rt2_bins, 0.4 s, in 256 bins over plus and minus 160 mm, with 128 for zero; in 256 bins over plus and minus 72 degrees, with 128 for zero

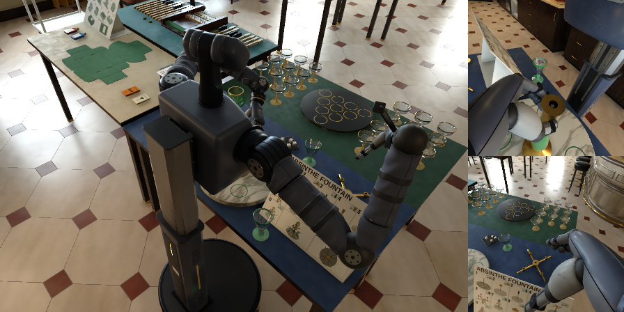R 330 -391 521, -1 50 -87, 100 0 0, 96, tips 15 -12 123, 21 106 124, 4 106 125, -13 107 122, -28 104 102. L 312 128 261, -69 16 -71, 24 97 -1, 21, tips 16 -28 124, 24 -64 125, 6 -64 125, -11 -42 56, -22 -41 51. Base. Camera -469 -655 1193, 49 52 -70, 74 -67 2

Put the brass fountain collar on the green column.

0 128 128 128 128 128 128 0 128 128 128 128 128 128 128 128 128 128 128 128 128 128 128 128 128 98 128 128 128 239 128 128 128 128 128 128 128 128 128 128 128 128 128 128 128 128 128 128
